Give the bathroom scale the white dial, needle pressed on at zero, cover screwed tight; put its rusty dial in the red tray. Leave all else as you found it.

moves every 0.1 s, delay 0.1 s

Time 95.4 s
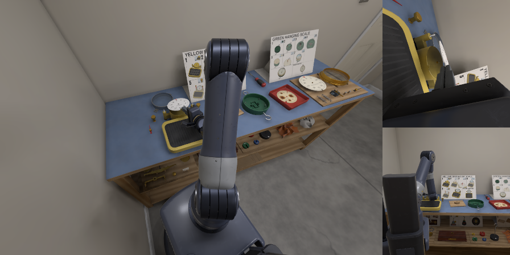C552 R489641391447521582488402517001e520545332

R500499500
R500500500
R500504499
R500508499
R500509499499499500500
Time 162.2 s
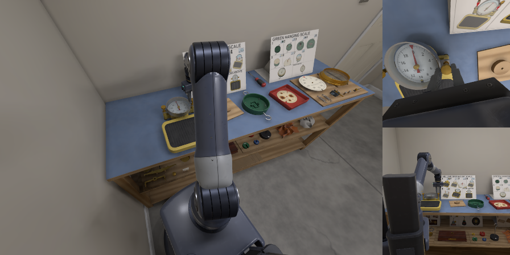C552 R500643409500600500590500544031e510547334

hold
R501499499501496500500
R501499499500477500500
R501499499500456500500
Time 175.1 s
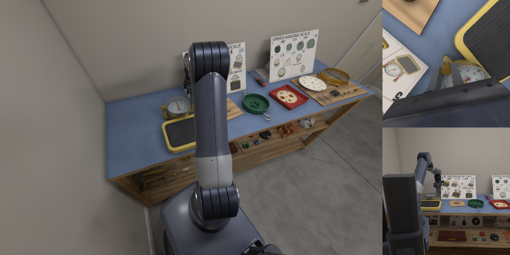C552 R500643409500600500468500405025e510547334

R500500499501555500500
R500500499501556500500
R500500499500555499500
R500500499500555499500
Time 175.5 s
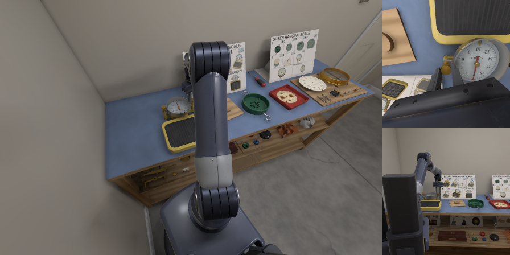C552 R500643409500600500413500451025e510547334

R500500499501554499500
R500500499501555499500
R500500499501556499500
R500500499500555499500
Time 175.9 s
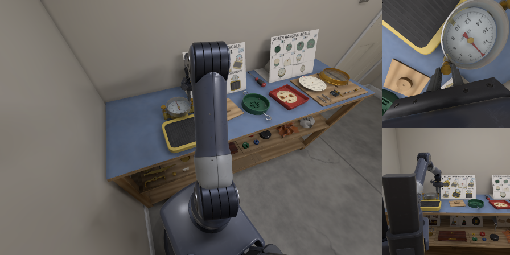C552 R500643409500600500409500541025e510547334

R500500499500554499500
R500500499501556499500
R500500499501555499500
R500500499501554500500
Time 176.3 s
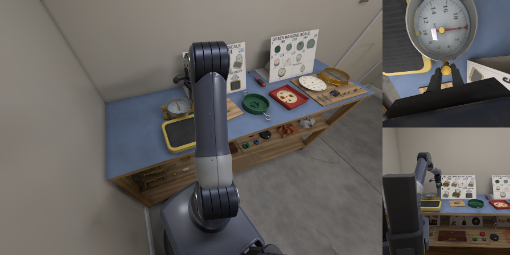C552 R500643409500600500459500591025e510547334

R500500499501554500500
R500500499501556500500
R500500499501555500500
R500500499501555499500
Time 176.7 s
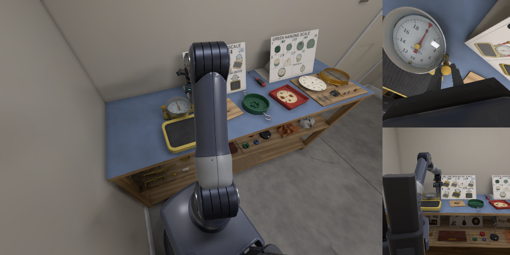C552 R500643409500600500549500587025e510548334

R500500499501555499500
R500500499501552499514
R500500499501531500508
hold
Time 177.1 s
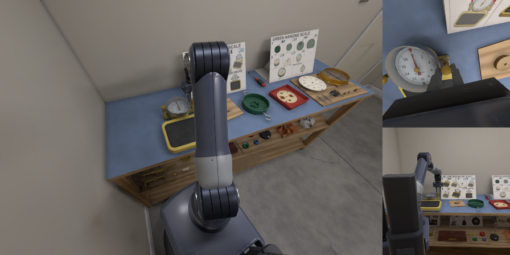C552 R500643409500600500593500536033e510548334

R501499500500502500500
R501499500500496500500
R500499500500476500500
R500499499500456500500
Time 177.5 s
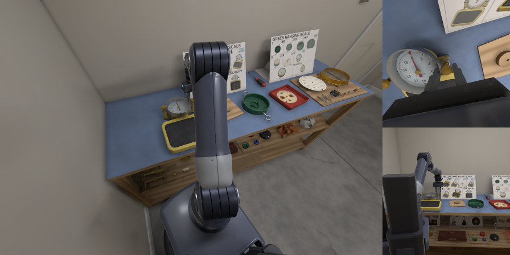C552 R500643409500600500587500548033e510548334

R500499499500447500500
R501499499500445500500
R501499499499444501500
R500499500499445501500
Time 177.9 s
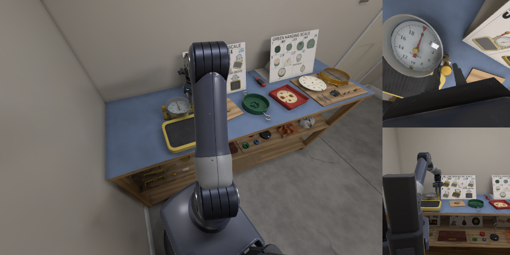C552 R500643409500600500534500594033e510547334

R500499500500446501500
R500500499500445500500
R501500499500444500500
R500499499499444501500
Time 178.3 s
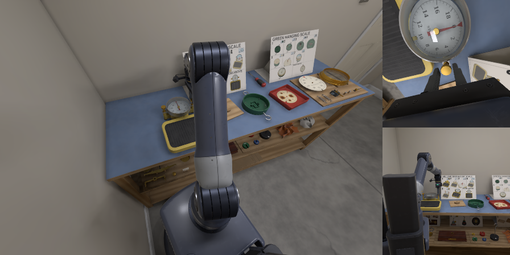C552 R500643409500600500444500583033e510547334

R501499499499445501500
R501499499500444500500
R500499499500445500500
R500499499499449500500
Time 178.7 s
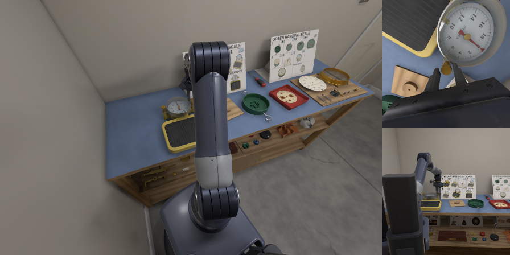C552 R500643409500600501403500525033e510547334

R500500500499467500500
hold
hold
R501499499500500500479
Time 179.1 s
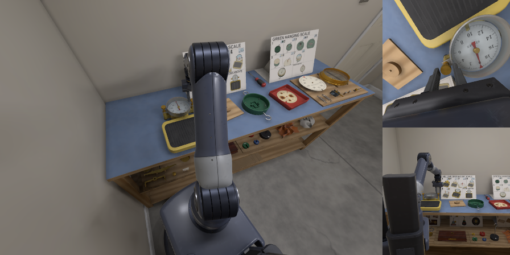C552 R500643410500600500401500485033e510548334

hold
hold
hold
hold
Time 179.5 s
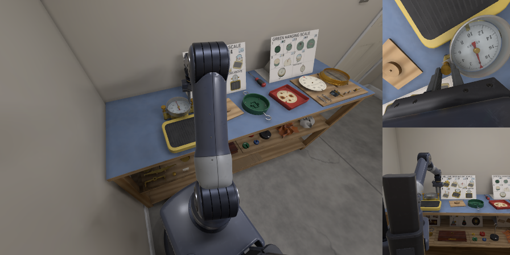C552 R500643410500600500401500485024e510548334

hold
R500499499501524500500
R500499499501547500500
R500499499501554500500
R500499499501554499500
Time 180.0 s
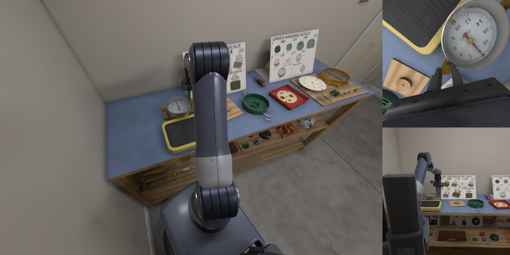C552 R500643409500600500408500539024e510548334

R500499499501556499500
R500499499501554499500
R500499499500541499500
R500499499500527500500
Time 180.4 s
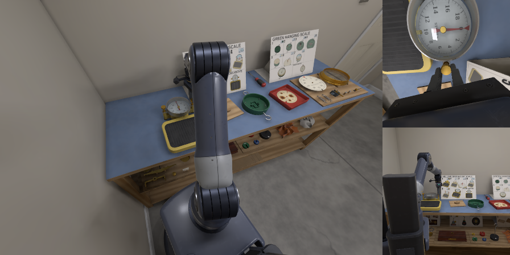C552 R500643409500600500454500589024e510548334

R500499499500521500500
R500499499500520500500
R500499499500520500500
R500499499500519499500
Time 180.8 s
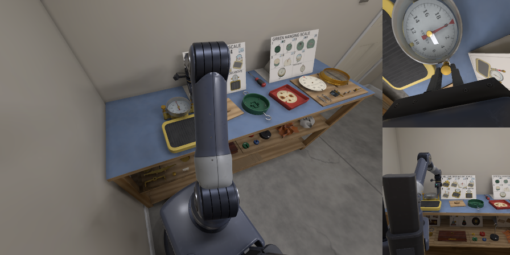C552 R500643409500600500485500599024e510548334

R500499499500519499500
R500499499501519500500
R500499499501520500500
R500499499500520500500
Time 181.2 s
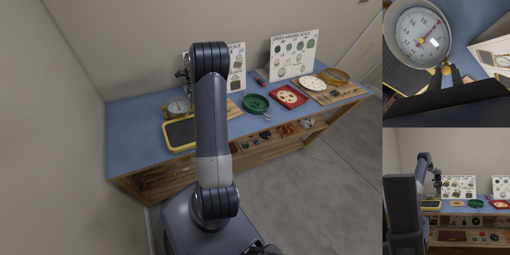C552 R500643409500600500518500598024e510548334

R500499499500519500500
R500499499500519500500
R500499499501520500500
R500499499501520499500
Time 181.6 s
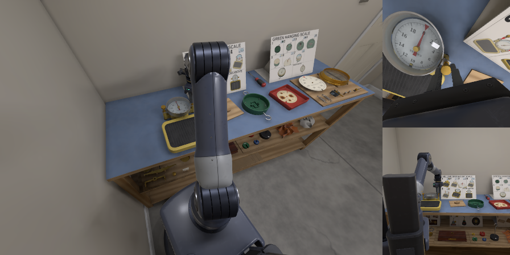C552 R500643409500600500542500591024e510548334

R500499499500515499500
R500499499500510500500
R500499499500498500500
hold
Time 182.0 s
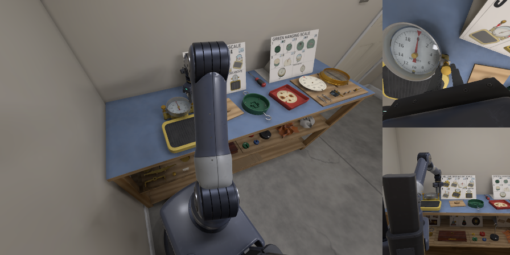C552 R500643409500600500556500583024e510548334

hold
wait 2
R500499499500498500515
R500499499500498500514
hold
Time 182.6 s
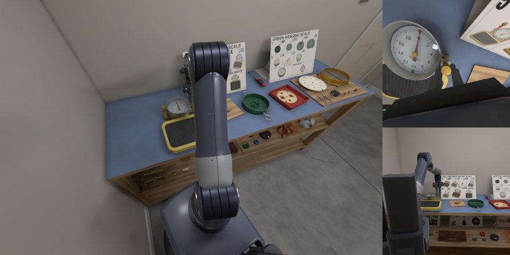C552 R500643409500600500554500584025e510548334

hold
hold
hold
R501488499
R501477499501499501500
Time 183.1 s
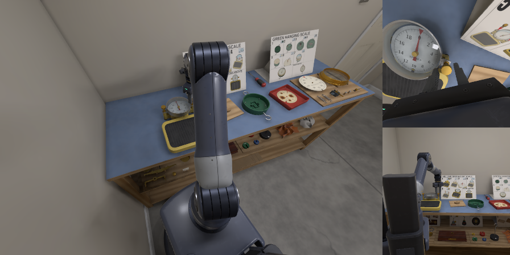C552 R500643409500600500553500585038e510547333

R500473498502493501500
R498477495504485500500
R496482492507473500500
R495486490509463499522
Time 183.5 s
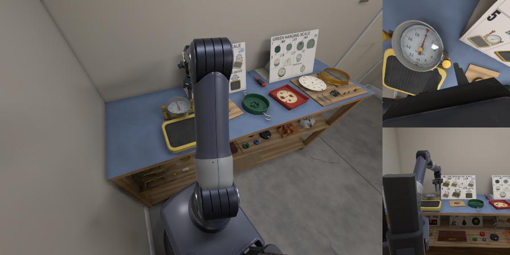C552 R500633408500600504543497590038e511543329

R494487489511458497500
R494487488512455495500
R494487488512455493500
R494487488512456492500
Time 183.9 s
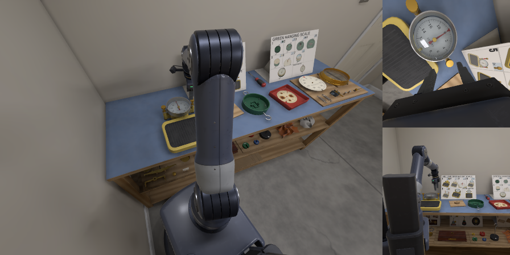C552 R497627403497598521475478594060e511533314

R493487488513456490500
R494488489513458489500
R496490492510468491500
R497493494506480493500
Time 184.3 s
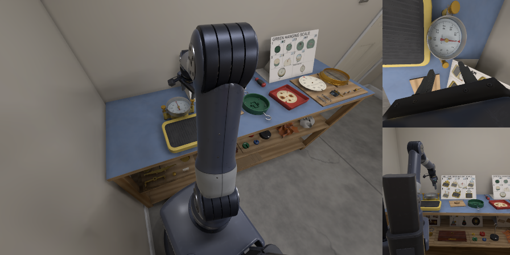C552 R494622399494593536426472560060e512529304

R498497497503490496500
R500499499
hold
hold
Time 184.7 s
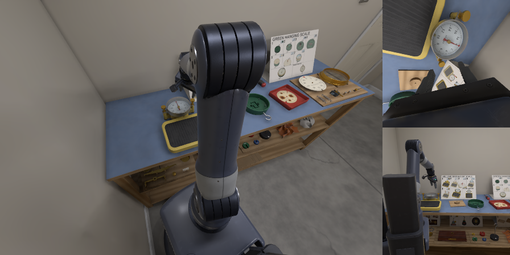C552 R494620398493591541414474543060e512528301

hold
hold
hold
hold
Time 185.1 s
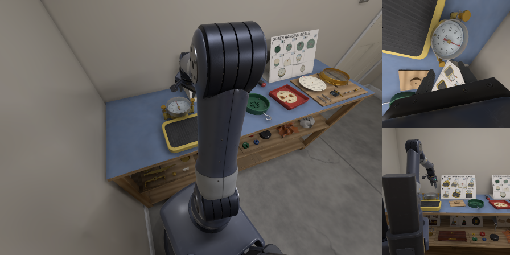C552 R494620398493591540414474543060e513528301

hold
hold
hold
hold
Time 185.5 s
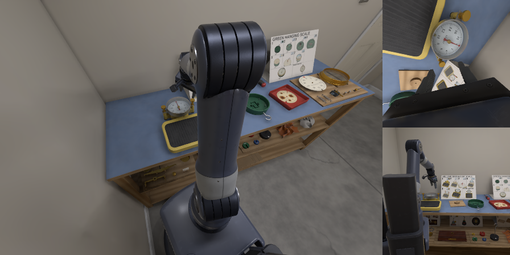C552 R494620398493591540414474543060e513528301

done
